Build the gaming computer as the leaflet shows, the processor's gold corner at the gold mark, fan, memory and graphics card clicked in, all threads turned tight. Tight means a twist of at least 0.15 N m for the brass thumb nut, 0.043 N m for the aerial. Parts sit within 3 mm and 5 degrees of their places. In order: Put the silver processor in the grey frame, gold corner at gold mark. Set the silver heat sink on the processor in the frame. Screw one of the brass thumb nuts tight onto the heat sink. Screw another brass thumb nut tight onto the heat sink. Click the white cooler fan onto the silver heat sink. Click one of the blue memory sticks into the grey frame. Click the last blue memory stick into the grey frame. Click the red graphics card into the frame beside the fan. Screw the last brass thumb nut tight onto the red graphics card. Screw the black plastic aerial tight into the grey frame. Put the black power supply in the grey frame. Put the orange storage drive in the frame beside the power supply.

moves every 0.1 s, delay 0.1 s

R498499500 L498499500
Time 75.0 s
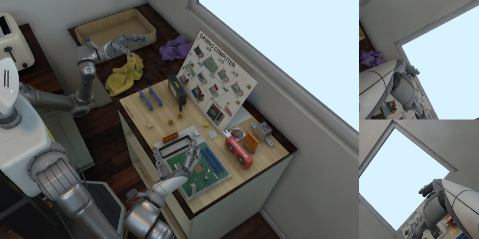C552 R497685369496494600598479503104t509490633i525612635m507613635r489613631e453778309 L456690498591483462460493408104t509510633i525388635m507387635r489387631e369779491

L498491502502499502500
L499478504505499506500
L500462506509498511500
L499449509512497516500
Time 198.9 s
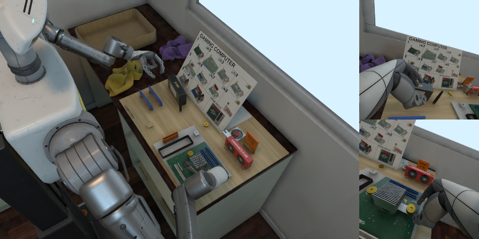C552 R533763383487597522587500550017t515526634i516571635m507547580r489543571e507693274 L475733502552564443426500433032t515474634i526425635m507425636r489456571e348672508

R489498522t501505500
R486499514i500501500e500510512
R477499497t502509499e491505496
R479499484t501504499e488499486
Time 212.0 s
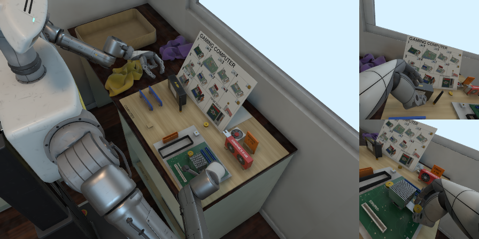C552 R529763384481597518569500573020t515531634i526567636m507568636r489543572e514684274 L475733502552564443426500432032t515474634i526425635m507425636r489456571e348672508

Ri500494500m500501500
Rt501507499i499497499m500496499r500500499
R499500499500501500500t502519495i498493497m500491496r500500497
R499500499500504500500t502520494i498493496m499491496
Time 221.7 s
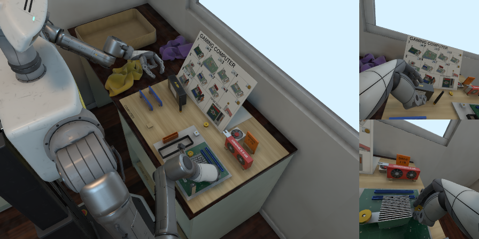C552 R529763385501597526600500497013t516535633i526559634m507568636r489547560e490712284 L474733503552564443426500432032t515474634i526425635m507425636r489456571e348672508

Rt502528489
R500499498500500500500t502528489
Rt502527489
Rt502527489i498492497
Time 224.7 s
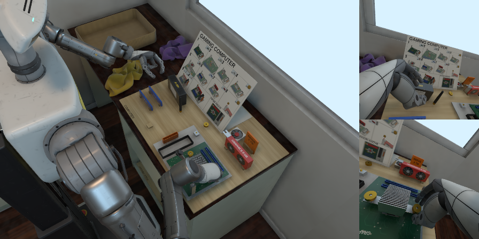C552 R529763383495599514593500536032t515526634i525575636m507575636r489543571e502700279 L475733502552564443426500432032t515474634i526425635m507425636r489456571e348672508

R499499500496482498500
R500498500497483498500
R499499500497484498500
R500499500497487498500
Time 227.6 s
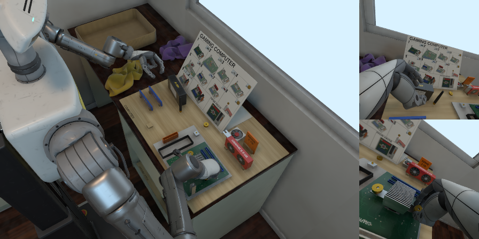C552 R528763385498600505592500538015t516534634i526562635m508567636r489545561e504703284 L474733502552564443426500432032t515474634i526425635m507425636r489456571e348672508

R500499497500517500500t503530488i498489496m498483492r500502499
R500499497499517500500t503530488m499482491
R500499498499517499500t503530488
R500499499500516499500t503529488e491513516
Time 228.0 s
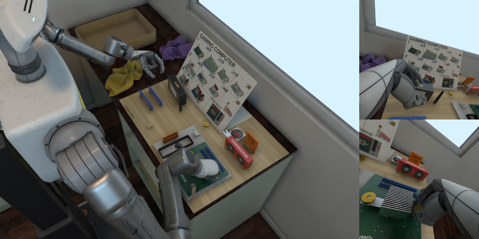C552 R528763384499600505599500515014t516534634i527562635m507567635r489547560e498710290 L474733502552564443426500432032t515474634i526425635m507425636r489456571e348672508

R500499499500515500500t503530488i496489495
R500499498500512500500t503530488m498483492
R500500497500509500500t503529488
Rt503528488i498491496m499482491
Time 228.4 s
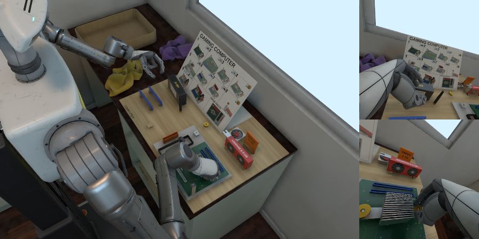C552 R528763385500600506600500496012t516535634i525560634m506568636r489547560e495714295 L474733503552564443426500432032t515474634i526425635m507425636r489456571e348672508

Rt503527489m500481491
Rt502527489
R500499496t502527489
R500499498500500500500t502527489i497492497
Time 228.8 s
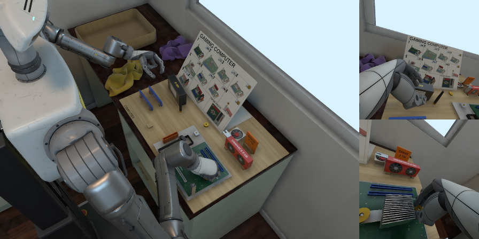C552 R528763385500600506600500493012t516536634i526560634m508568636r489547560e495715295 L474733502552564443426500432032t515474634i526425635m507425636r489456571e348672508

Rt502527489
Rt502527489
Rt502527489
Rt502524491i498493497m498483492
Rt501510497i499497499m499493497
Rt500499500i500501500m501500500
Rm501500500
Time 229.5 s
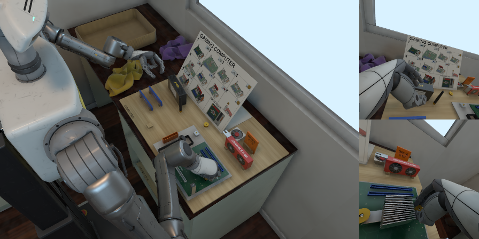C552 R528763385501600506600500493015t516534634i526561634m508569636r489547560e495715296 L474733502552564443426500432032t515474634i526425635m507425636r489456571e348672508

Ri500501500m500501500
R499500498t500500499
Rt500499500i500501500m500502500
Rt499495500i500507500m500505500r500499502
Rt499493500i500512500m499506499r500497506
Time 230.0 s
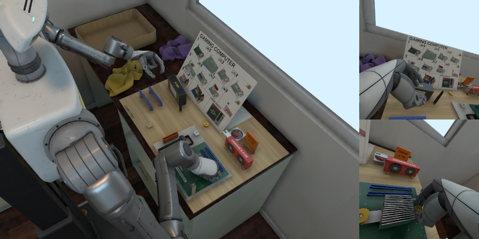C552 R529763385501600506600500492020t515532634i526564635m508571636r489547560e495715295 L474733502552564443426500433032t515474634i526425635m507425636r489456571e348672508

Rt499494500i499512500m499503499r500497507
Rt500498500i499506500r500498507
Ri500500501r500499505
hold
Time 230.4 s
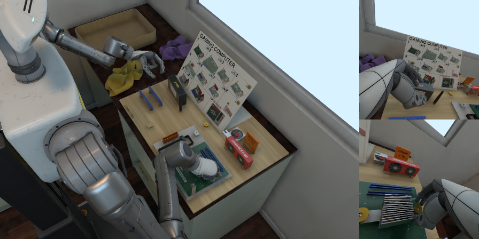C552 R528763385500600506600500493034t514526634i525576635m507575635r489543569e495715295 L474733502552564443426500433032t515474634i526425635m507425636r489456571e348672508

Ri500499500r500500502
hold
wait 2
R500486498t499497500i500504500m500504500
R501472497t499493500i500507500m500507500
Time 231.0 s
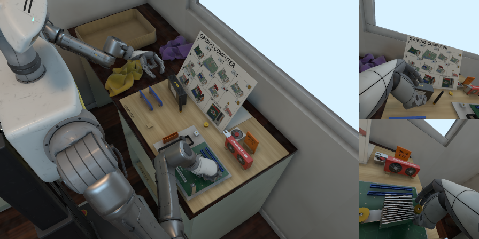C552 R528763385500600506600500493033t515526634i525575635m507575635r489543571e495715295 L474733502552564443426500432032t515474634i526425635m507425636r489456571e348672508

R504457501499498500500t498490500i500510500m500510500e516493505
R509450509499496500500t498489500i500511500m500511500e525490513
R518451521500492501500t498489500i500511500m500511500e532487522
R526459533500488501500t498490500i500511500m499511500e536484528
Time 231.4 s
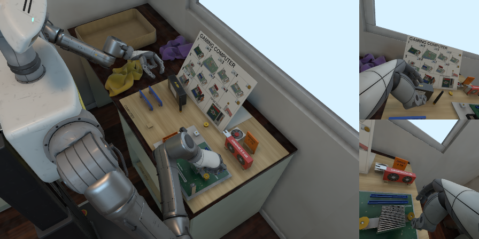C552 R531745387500600505600500497057t513514634i525588635m507588635r489543571e504711300 L474733502552564443426500432032t515474634i526425635m507425636r489456571e348672508

R532472542500485501500t498490500i500510500m499510500e537482532
R535485547500483501500t498489500i500510500m500510500e534481532
R536496549501482501500i500507500m500507500e529482531
R537504549501482501500e525483531
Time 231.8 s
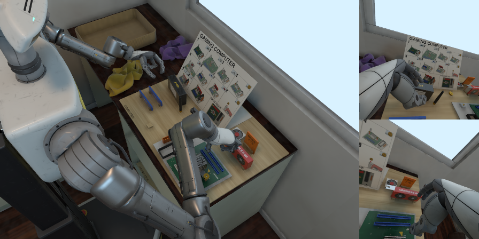C552 R545735406497600504598502520085t510500634i525601635m507601635r489543571e518703313 L475733502552564443426500432032t515474634i526425635m507425636r489456571e348672508

R536512548501483501500e520485532
R535519547501483501500e516486533
R534525544502484501500
R532529542502485500500
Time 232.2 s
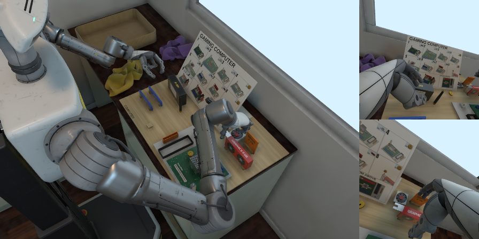C552 R560741427493600502590505544089t510498634i525603635m507603635r489543571e526697328 L474733502552564443426500432032t515474634i526425635m507425636r489456571e347672508

R527533536502487500500
R521534528502490500500
R512530516502494499500
R504523506501497499500
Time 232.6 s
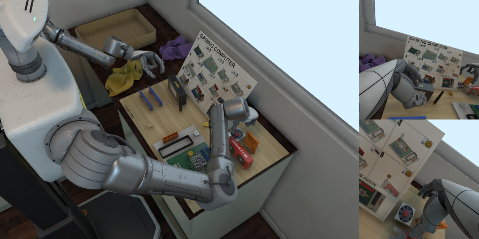C552 R571755442491600501581506559089t510498634i525603635m507603635r489543571e526695342 L475733502552564443426500432032t515474634i526425635m507425636r489456571e347672508

R500513500501499499500
hold
R499501498
hold
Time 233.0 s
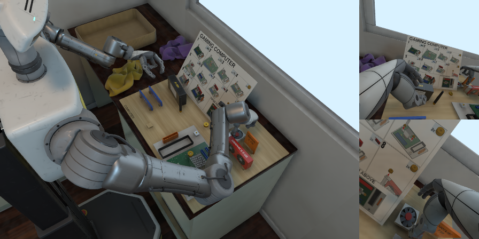C552 R571760443492600502580505560089t510498634i525603635m507603635r489543571e525697343 L474733502552564443426500432032t515474634i526425635m507425636r489456571e347672508

hold
hold
R499507500
R498515500
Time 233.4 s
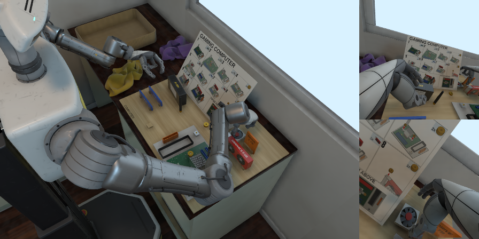C552 R571760443492600502580505560089t510498634i525603635m507603635r489543571e524697343 L474733502552564443426500432032t515474634i526425635m507425636r489456571e347672508

R497521501501501500500
R497522501e493506509
R497520501
R498514500
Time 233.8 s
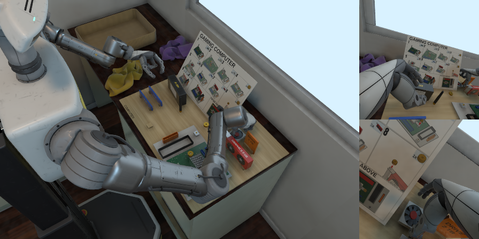C552 R570769444492600503580505560089t510498634i525603635m507603635r489543571e521700346 L474733502552564443426500432032t515474634i526425635m507425636r489456571e347672508

hold
R499501498
hold
hold
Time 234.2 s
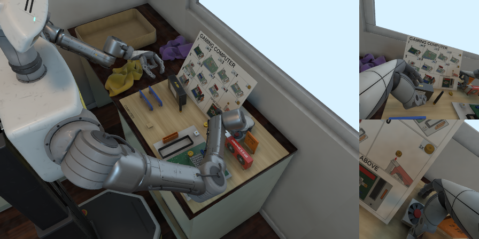C552 R570772444492600503580505560089t510498634i525603635m507603635r489543571e520700347 L474733502552564443426500432032t515474634i526425635m507425636r489456571e347672508

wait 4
R500498499
hold
hold
hold
Rt500503500i500496500m500496500
Rt501504500i500495500m500495500
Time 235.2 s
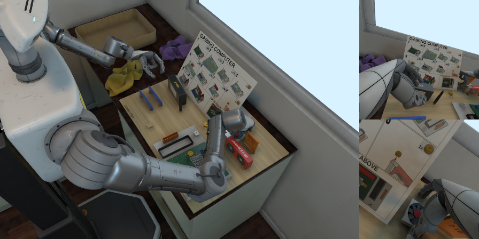C552 R570772444492600503580505560087t510499634i525602635m507603635r489543571e520700347 L474733502552564443426500432032t515474634i526425635m507425636r489456571e347672508

Rt501504500i500495500m500495500
Rt501504500i500495500m500495500
Rt501504500i500495500m500495500
Rt501504500i500495500m500495500
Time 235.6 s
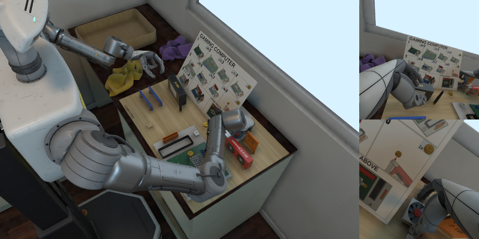C552 R570772444492600503580505560075t511504634i525595635m506595635r489543571e520700347 L474733502552564443426500432032t515474634i526425635m507425636r489456571e347672508

Rt501504500i500495500m500495500
Rt501504500i500495500m500495500
Rt501505500i500495500m500495500
Rt501505500i500495500m500495500
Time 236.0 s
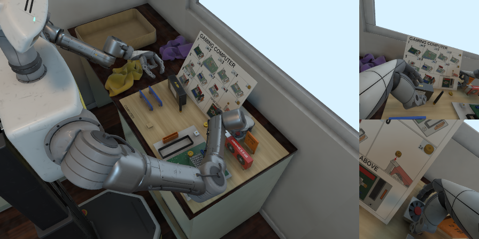C552 R570772444492600503580505560064t512509634i525589635m506589635r489543571e520700347 L474733502552564443426500432032t515474634i526425635m507425636r489456571e347672508

Rt501505500i500495500m500495500
Rt501505500i500495500m500495500
Rt500501500i501500500m501500500
Rt501514499i500495500m500495499r500500499
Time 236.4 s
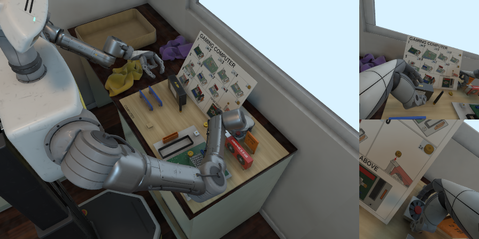C552 R570772444492600503580505560058t512511634i526585635m507585635r489543571e520700347 L474733502552564443426500432032t515474634i526425635m507425636r489456571e347672508

Rt502528496i499488498m500488497r500500497
Rt503537492i498482497m499483495
Rt503535492m499482495r500500497
Rt503537491i498480496m499480495r500500497
Rt503536491r500500497
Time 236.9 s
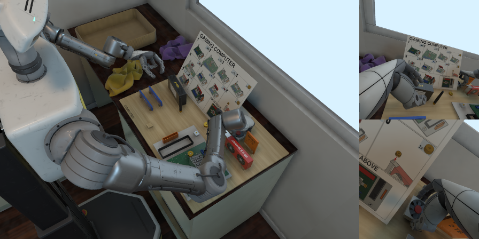C552 R570772444492600503580505560054t513515634i526585635m507585635r489543568e520700347 L474733502552564443426500432032t515474634i526425635m507425636r489456571e347672508

Rt503536491r500500497
Rt503537491r500501497
R499492498t503537491r500501497
R499480498t503537491r500501497
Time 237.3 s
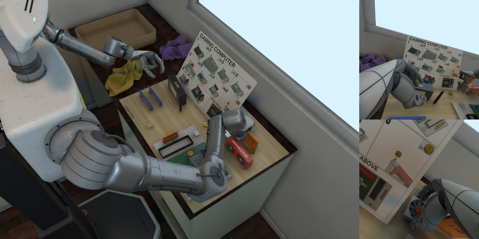C552 R570772444492600503580505560054t513515634i526585635m507585635r489544563e521700346 L474733502552564443426500432032t515474634i526425635m507425636r489456571e347672508

R499466498t503537491r500501498
R497453496t503537491
R492445492500501500500t503537491r500502499e516484484
R486443486t503537491e516484480
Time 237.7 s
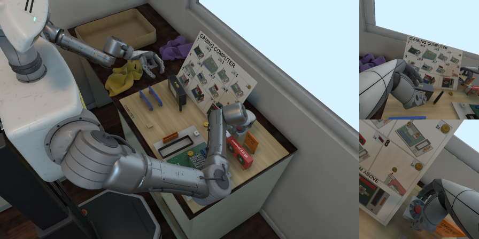C552 R569756443493600503580504559054t513515634i526585635m507585635r489545561e526696340 L475733502552564443426500433032t515474634i526425635m507425636r489456571e347672508

R478448479500501501500t503537491e512489475
R469458470499502501500t503537491e506496470
R462470463499503501500t503537491e499502467
R458482460499503501500t503537491e493506465
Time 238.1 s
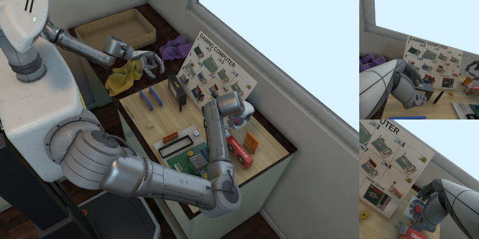C552 R558736433493600504582503557054t513515634i526584635m507585635r489547560e528694326 L474733502552564443426500433032t515474634i526425635m507425636r489456571e347672508

R455494458499502501500t503537491e487510464
R455504457499502501500t503537491e483513464
R455513457499503501500t503537491e479515464
R457520459499503501500t503537491
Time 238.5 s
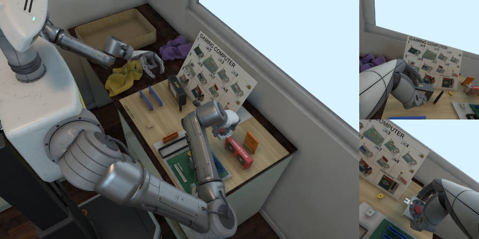C552 R540735416493600504584503554054t513515634i526584635m507585635r489547560e520700310 L474733502552564443426500433032t515474634i526425635m507425636r489456571e347672508

R460523462499502501500t503537491
R463524465499502501500t503537491
R471522473500502501500t503537491
R482518483t503537491e486506485
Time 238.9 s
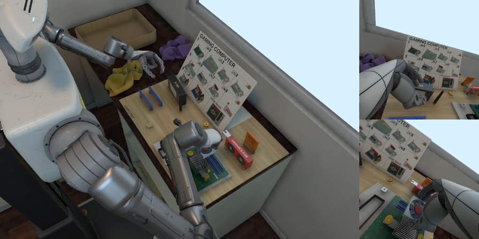C552 R524744401493600504586504550054t513515634i526584635m507585635r489547560e508706297 L474733502552564443426500433032t515474634i526425635m507425636r489456571e348672508

R492513491t503537491e495501493
Rt503537491
R499501499t503537491
Rt502537491
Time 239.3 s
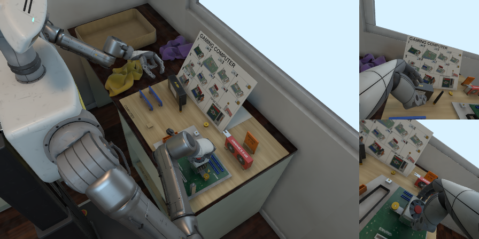C552 R521749398493600504586504550054t513515634i526584635m507585635r489547560e507706295 L475733502552564443426500432032t515474634i526425635m507425636r489456571e348672508

Rt502537491
Rt502537491
Rt502537491
Rt502537491
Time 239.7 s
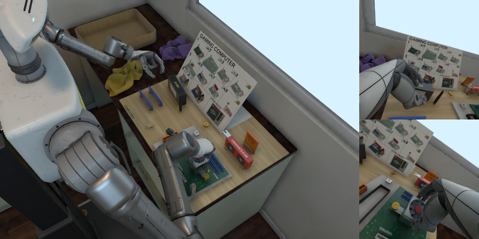C552 R520749398493600504586504550054t513515634i526584635m507585635r489547560e507706295 L474733502552564443426500432032t515474634i526425635m507425636r489456571e348672508

Rt502537491
R500500498499501500500t502537491
R500502498t502537491
R501504498t502537491
R500505498t502537491
R500505498t502537491
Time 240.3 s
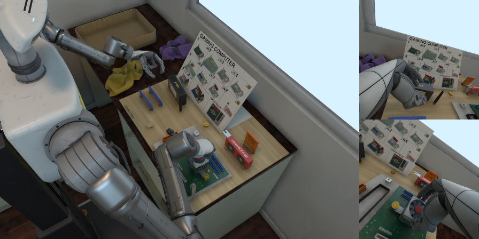C552 R521750398493600503587505549054t513515634i526584635m507585635r489547560e506707295 L474733502552564443426500432032t515474634i526425635m507425636r489456571e348672508

R500505498t502537491
R500505499t502537491
R500505499500501500500t502537491
R499507498t502537491
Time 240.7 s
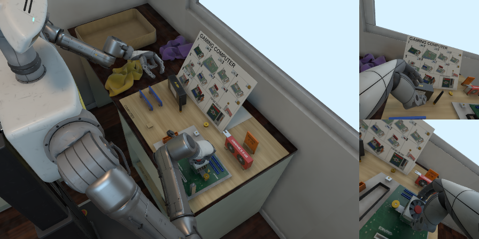C552 R521752398493600503587505549054t513514634i526584635m507584635r489547560e506707295 L474733502552564443426500432032t515474634i526425635m507425636r489456571e348672508

R499509498t502537491
R500509498t502537491i498481497m500482495
R499509498t503538491
R499507498t503538491
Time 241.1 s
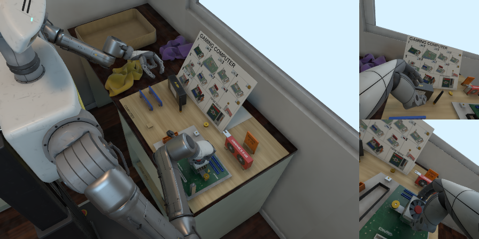C552 R521752398493600504587504549054t513514634i526584635m507584635r489547560e505708295 L474733502552564443426500433032t515474634i526425635m507425636r489456571e348672508

R499505498t503538491
R500502498t503538491
R499500498t503538491
R499499498t503538490
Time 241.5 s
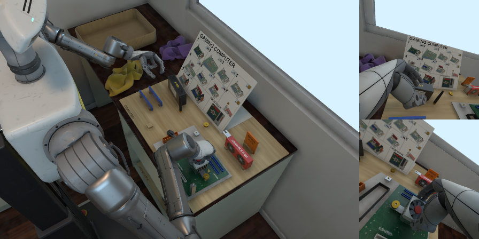C552 R521752398493600503587505548054t513514634i526584635m507584635r489547560e505708295 L474733502552564443426500432032t515474634i526425635m507425636r489456571e348672508

R499498498t503538491
Rt503538491
Rt503537491
Rt503537491
R500499498t502527495i499486498m499487497
Rt500508499i500496499m500496499
Rt500499500i500501500m500501500
hold
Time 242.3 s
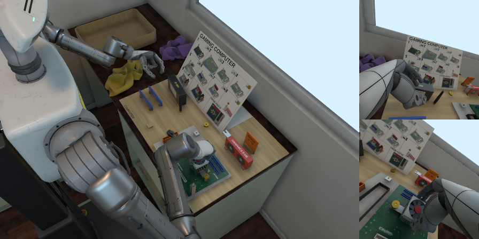C552 R521752398493600503587505548057t512513634i526585635m507586635r489547560e505708295 L474733502552564443426500432032t515474634i526425635m507425636r489456571e348672508

hold
Rt500499500i500501500m500501500
Rt500497500i500503500m500503500
Rt499494500i499507500m500507500r500498503
Rt499495500i499507500m500507500r500497507
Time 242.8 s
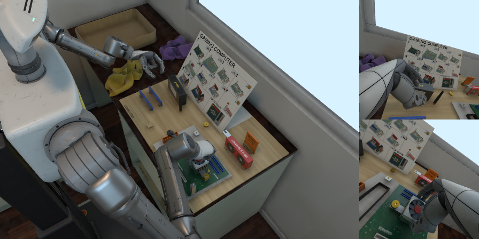C552 R521752398492600503587505549065t512509634i526590636m507590635r489546561e505708295 L474733502552564443426500433032t515474634i526425635m507425636r489456571e348672508

Rt500498500i500504500m500504500r500497507
Rt500501500r500499506
Rr500500504
Rr500500503
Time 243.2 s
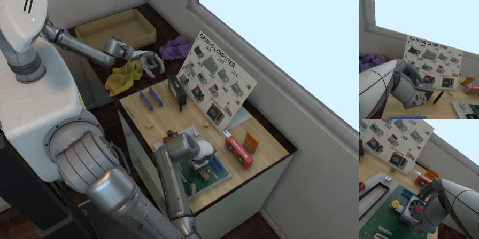C552 R521752398492600503587505549070t511507634i526594636m507594635r489543570e505708295 L474733502552564443426500432032t515474634i526425635m507425636r489456571e348672508

Rt500501500
hold
R500497498 L499501500t500498500i500502500m500503500
R504488495503500501500 L495509504502502502500m500501500
R512478490507501504500 L490520508503505504500t501491498i499504499m500504498r500500499
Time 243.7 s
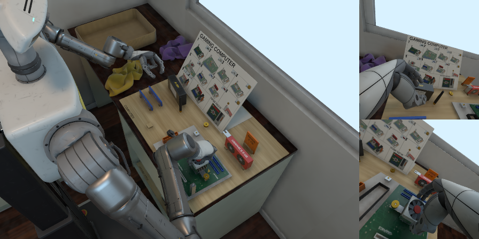C552 R521750397492600505587505549070t512508634i526594636m507594635r489543571e506707294 L474735503551565443426500433029t515472634i526427635m507427636r489456571e348672508

R526475480515503507500e504473459 L484530514505507506500t500499500i500501500m500502500r500500501
R538476471522505510500 L481538517506508507500t499500500m500501500r500500501
R545479465527505512500 L481538517507508507500t500490498i499505499m500505499r500500499
R547482463530505512500 L482534516506508506500t500500501i500501500m500501500r500501500
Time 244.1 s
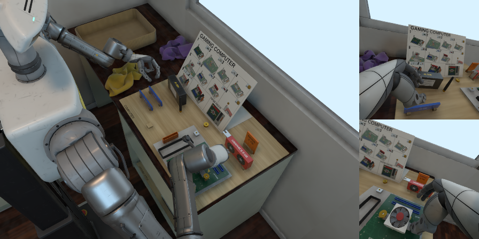C552 R535740389480592532589504545070t512508634i526594636m507594635r489543571e505693273 L466750510538573444419498442022t516468633i526429635m507430635r489456571e352670511

R546485464530506511500 L486526512505506504500t500497500i500502500m500502500r500500499
R542488467527506510500 L491517508504504503500t499505501i501499501m500498501r500500501
R534492474522504508500 L495508504
R525494481516503505500 Li500499500
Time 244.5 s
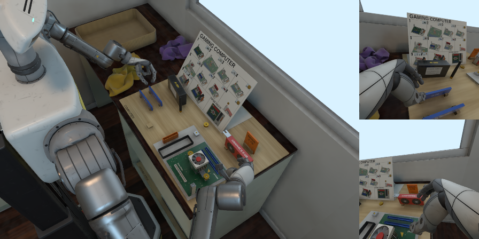C552 R552734377470570565591501540069t512508634i526594636m507594635r489543571e501680259 L462759514531578445415497447022t515468634i526430635m507430635r489457571e355670512

R513497489508502502500
R504499495 L499499499
hold
R499499500500501500500
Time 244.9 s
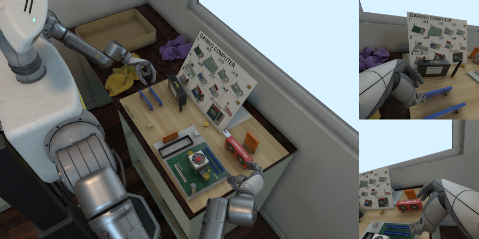C552 R556733375470565570592500539069t512508634i526594636m507594635r489543571e501678257 L462759514531578445415497447023t515469634i526430635m507430635r489457571e355670512

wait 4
L499499500
hold
hold
L499500499
